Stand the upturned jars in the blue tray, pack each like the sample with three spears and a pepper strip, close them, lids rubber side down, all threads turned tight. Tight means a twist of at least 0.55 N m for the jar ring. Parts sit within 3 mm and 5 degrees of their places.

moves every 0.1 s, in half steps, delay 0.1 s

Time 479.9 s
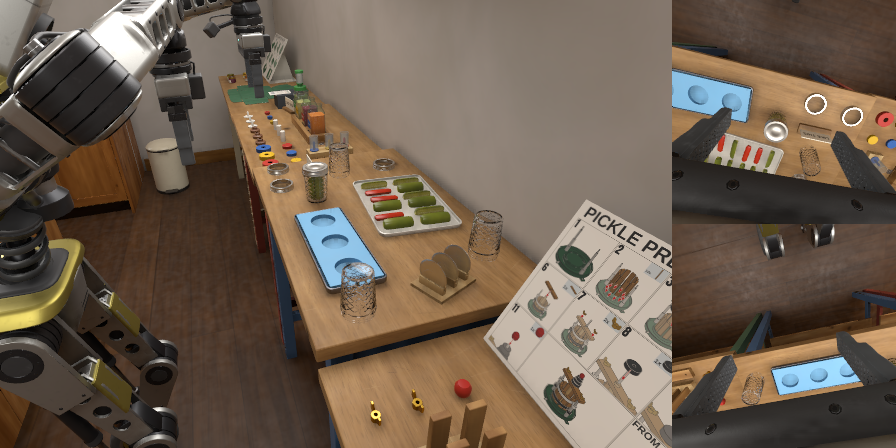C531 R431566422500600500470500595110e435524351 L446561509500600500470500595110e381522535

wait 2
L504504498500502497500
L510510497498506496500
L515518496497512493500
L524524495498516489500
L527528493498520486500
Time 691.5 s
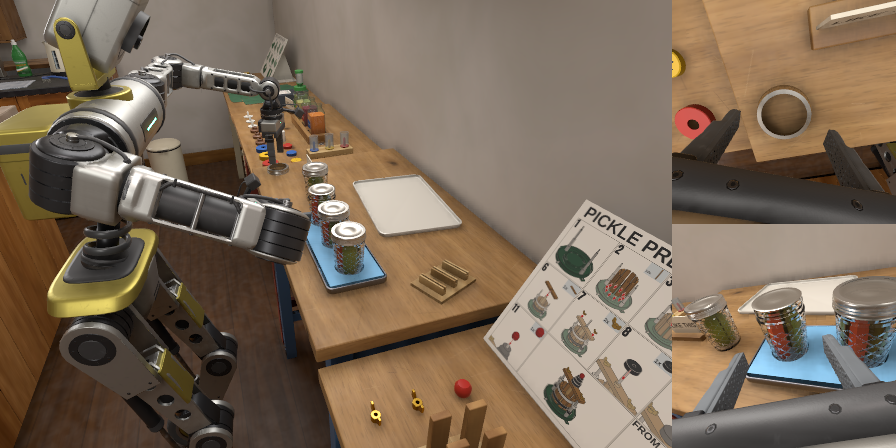C531 R470622473577526559561500420082e472587387 L444629575500600500488500401092e374558566

R523506516
R545514533500500500490 L498504499
R560520543 L500528500
R562522547 L500550500500500500491
R547516537e500490520 L500550500
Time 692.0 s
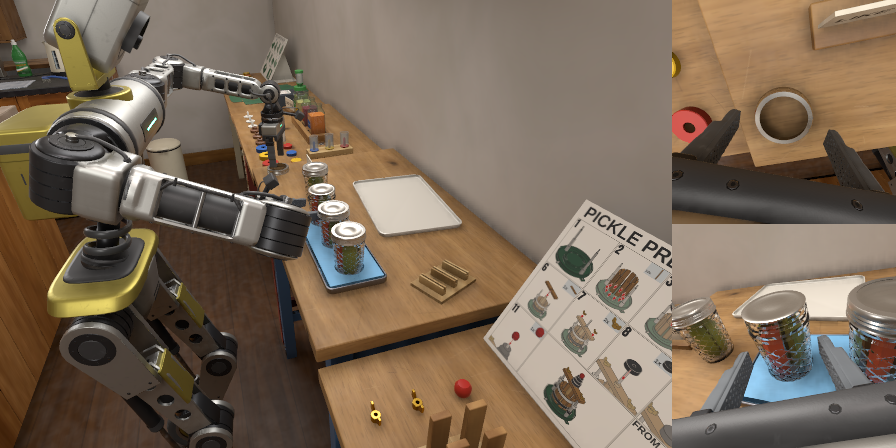C531 R481626481577525558560500420072e472587389 L444633575500600500488500401089e374559566

R526508519 L500536500
R510502507 L498518499
R503502502499500502460 L500504500502500501460
R500500500500500500460 L500500500500500500460
R500500500500500500460 L500500500500500500490
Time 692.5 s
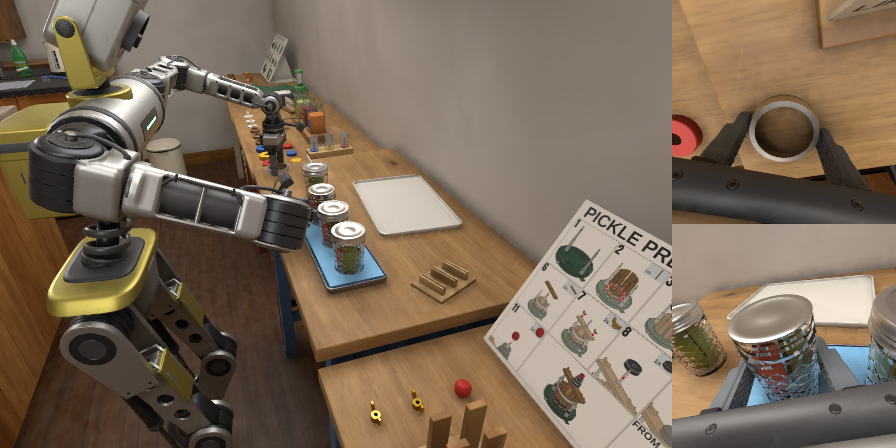C531 R486627485577526558560500420061e472585392 L444640575500600500488500401072e377559567

R500500500500500500490 L499500502500498500490
R500500500500500500490 L500496500500498500490
R500500500500500500490 L501470498500498500500
L504442491500494500500
L512420474500476500500
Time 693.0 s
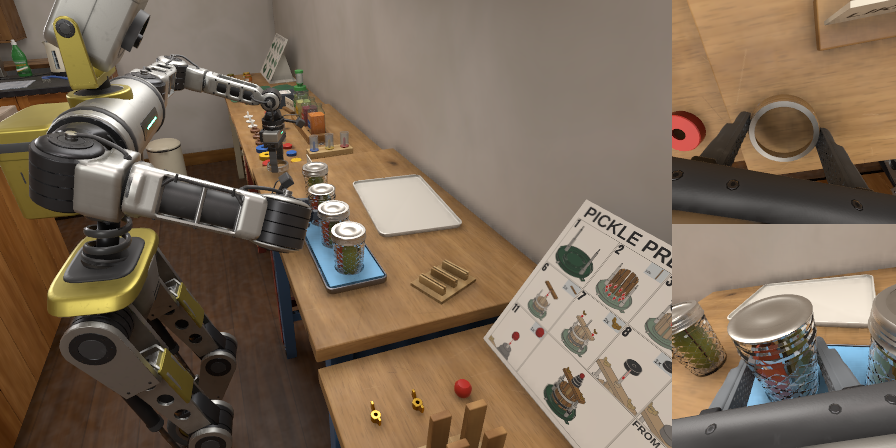C531 R486627485577526559561501420061e472585392 L444635575500600500490500401072e376559566

L520410455500460500500
L530420435499450502500
L535436417499446502500
L540450408500444500500
Re500502500 L543460403500442500500e560496502
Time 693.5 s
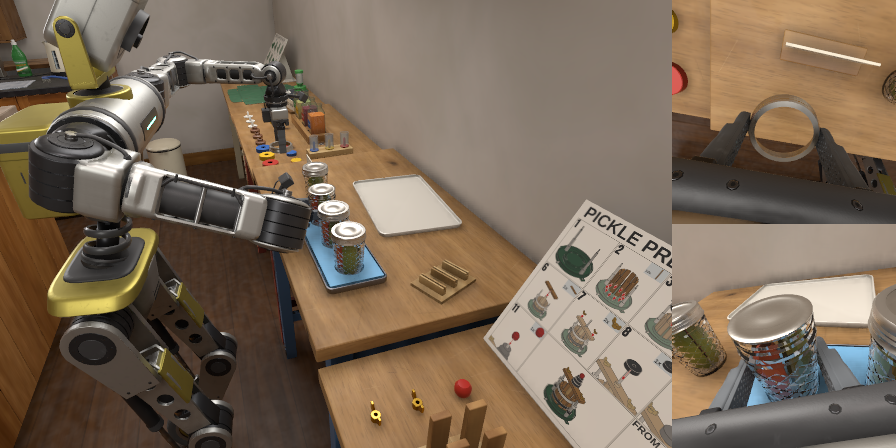C531 R486627485577526559560501420061e472585392 L451614558500600500531500405072e379558567

L544470398499442502500
L545474397500444500500
L545482397500444500500
L546486395498442499500
L546492395498442499500
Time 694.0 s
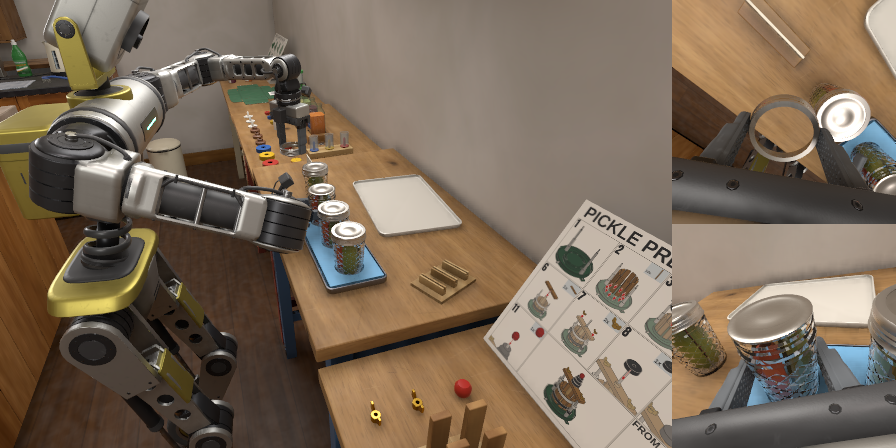C531 R486627485577526559560501420061e472585392 L464606529500600501576501435072e399557566

L546496395500442500500
L546498395500442500500e595488458
L545502394498444499500
L545506394498450499500
L544512398498460499500
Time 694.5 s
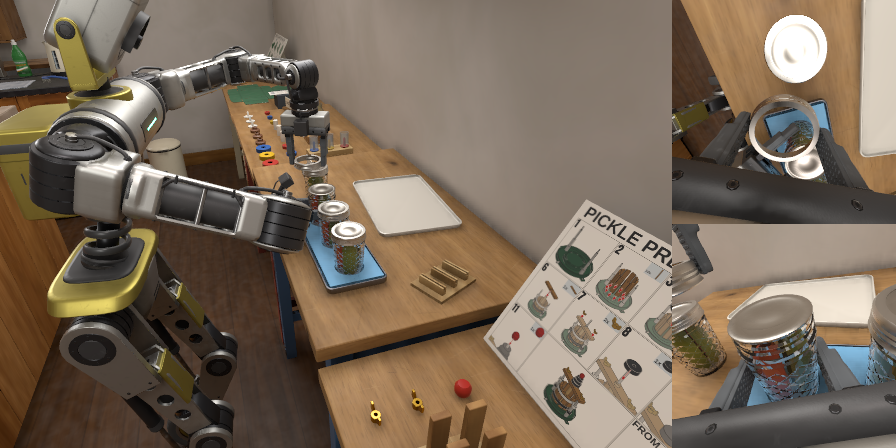C531 R486627485577526559560501420061e472586392 L476606500500600500599501483072e426554555

L538518417498476499500
L526522440
L512516469500498500500
hold
L500500500
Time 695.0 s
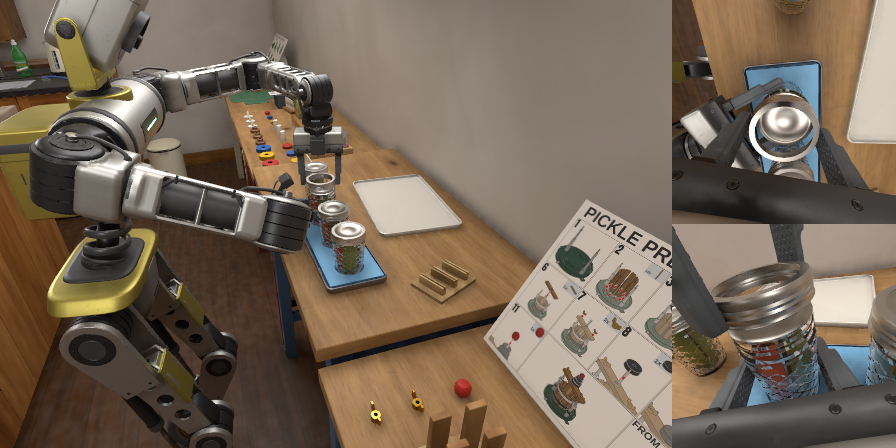C531 R486627485577526559561501420061e472586392 L484610483499600500600501498072e442556541

hold
hold
hold
L499500502
hold
L499500502
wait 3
L503506500
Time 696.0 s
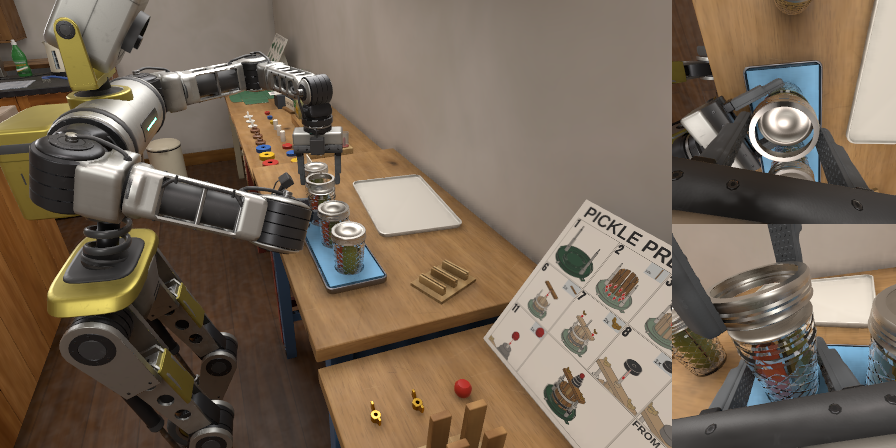C531 R486627485577526559561501420061e472586392 L483610483500600500600500498072e441556541

L503514500
L503520500
L502522501
L500520500
L500516500
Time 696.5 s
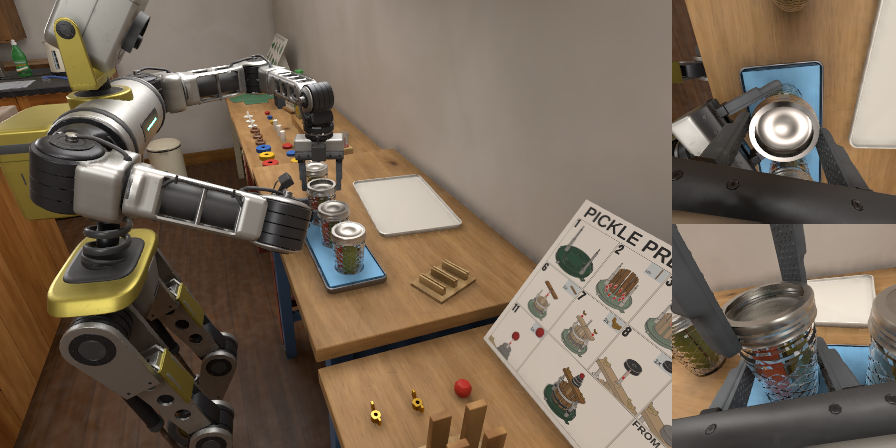C531 R486627485577526559561501420061e472586392 L484615483499600500600501498072e442559541

L500508500
hold
hold
L500504500500524500500
L500504500500550500500
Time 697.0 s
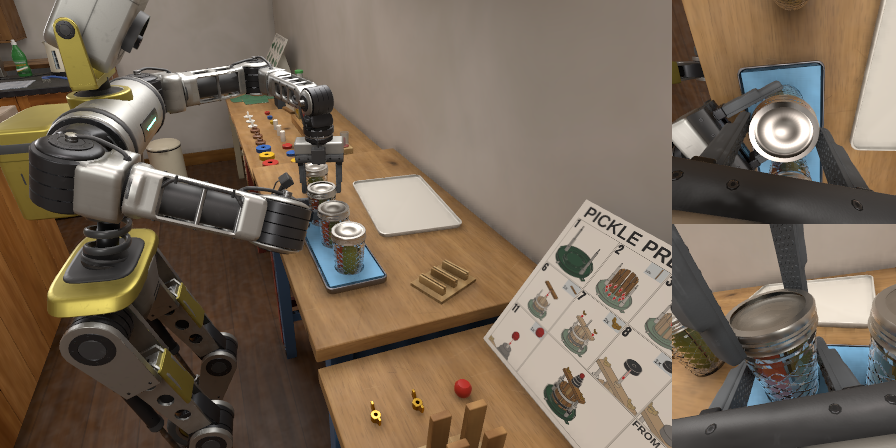C531 R486627485577526559560501420061e472586392 L484616483500600500600500496072e442559541

L500504500500574500500
L500504500500592500500
L500504500500600500500e500498500
L500504500500600500500
L500504500500602500500
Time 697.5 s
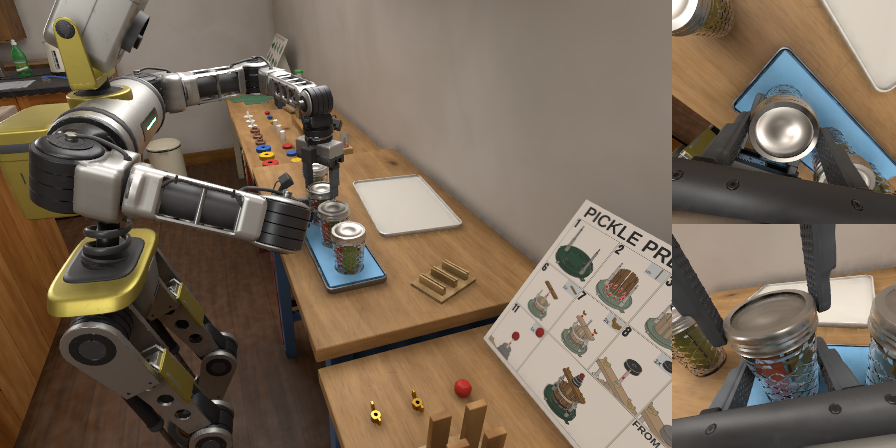C531 R486627485577526559560501420061e472586392 L484616483500600500560500420072e442559541

L500504500500602500500
L500504500500602500500
L500504500500602500500
L500504500502602501500e503492500
L499504502502602501500
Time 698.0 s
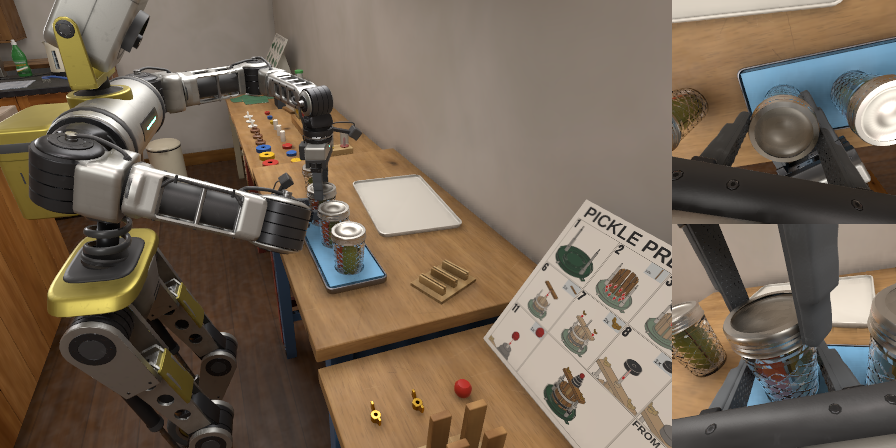C531 R486627485577525559560501420061e472586392 L484616483500600500469500405072e442558541

L500504503500602500500
L500504503500600500500
L502504501503600500500
L500504500503602500500
L502504501501602498500
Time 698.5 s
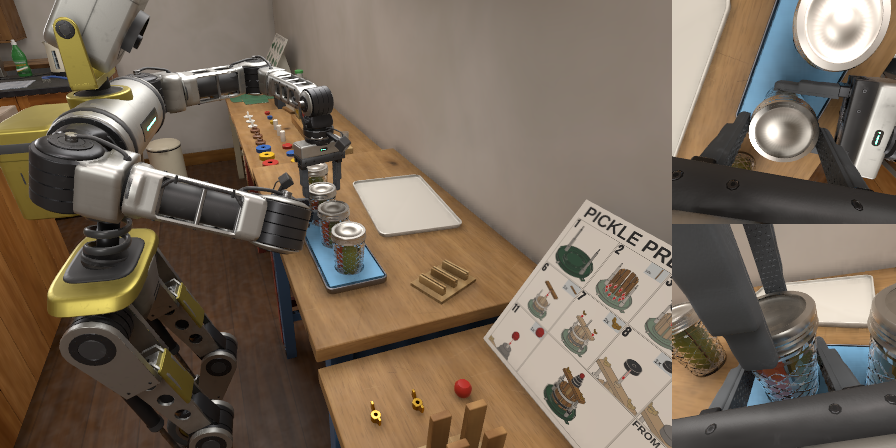C531 R486627485577526559560501420061e472586392 L484616483500600500408500462072e441559541

L500504503501602498500
L502504501501602498500
L502504501501602498500
L502504501501602498500e503492500
L502504501501602498500
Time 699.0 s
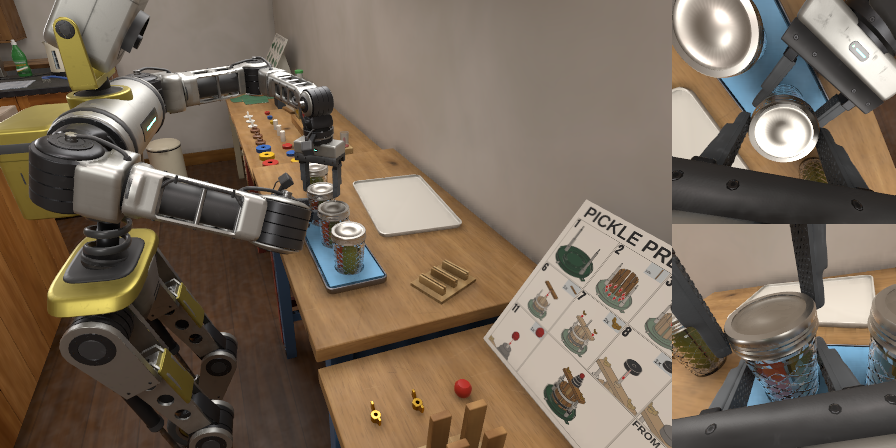C531 R486627485577526559560501420061e472586392 L484617483500600500416500554072e442559541

L502504501501602498500
L502504501500598500500
L502504501500586500500
L502504501500570500500
L502504501500556500500
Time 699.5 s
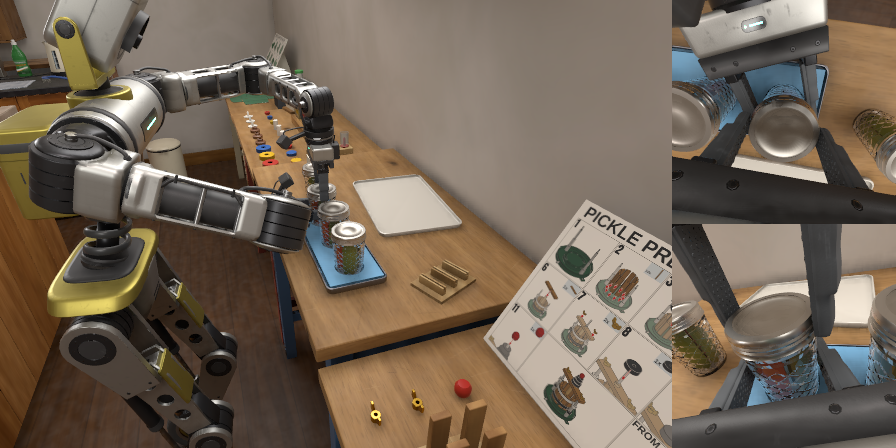C531 R486627485577526558560501420061e472586392 L484617483500600500493500600072e442558541

L502504501500546500500
L500504500500544500500
L497504500500540500500
L499504502501526498500
hold
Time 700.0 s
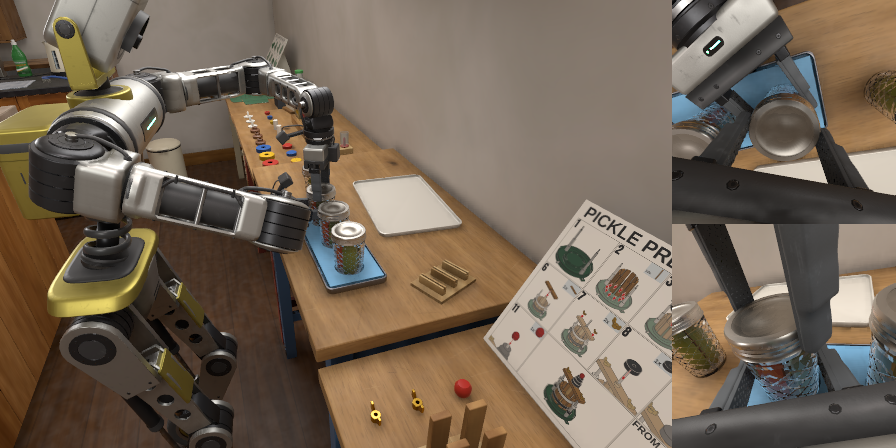C531 R486627485578526557559501419060e471586393 L484617483500600499523501597071e442559541

hold
R500500500498496499522 L500504503501508498516
hold
hold
L501498498500502500500
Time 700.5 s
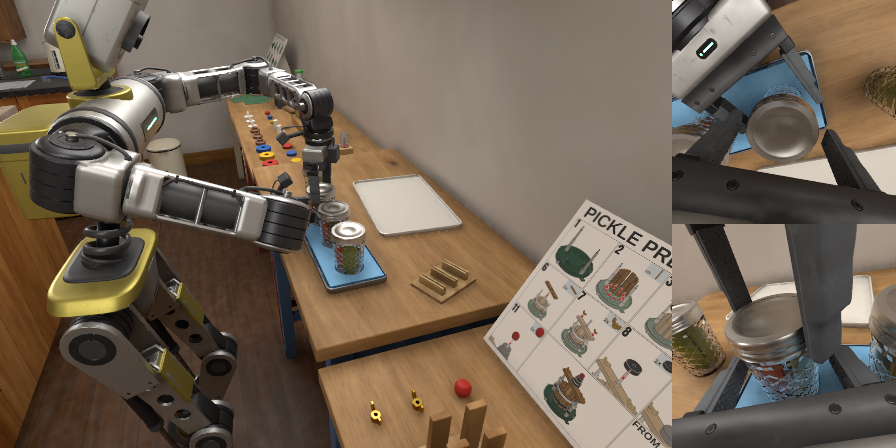C531 R486627485578526557559500420082e471586393 L484617483500600500525500597087e441559541

R497500498 L501496498
R484494488 L500480500
R468488477 L499460502
R453484463 L498432506
R444480455 L497414515
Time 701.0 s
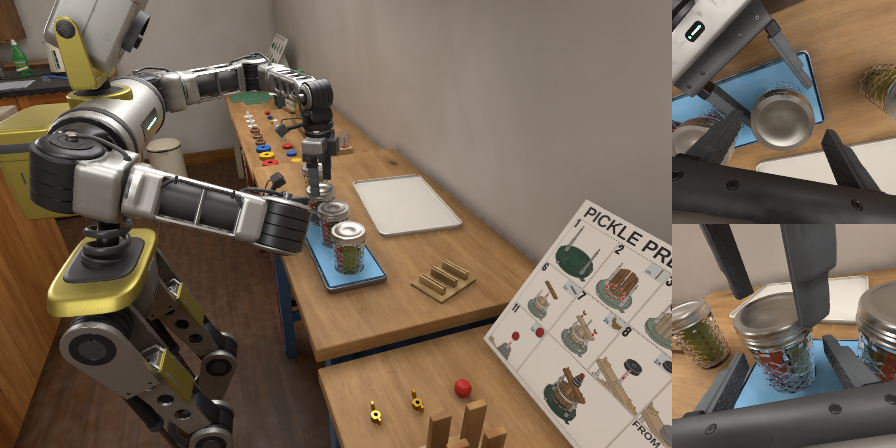C531 R481626481577526558560500420082e472586391 L484611483500600500526500597087e441557542

R452472453 L490414535
R466464458 L482426552e466466530
R486460465 L481452558e461478533
R500464473 L485478551e463490530
R505478486 L491494530
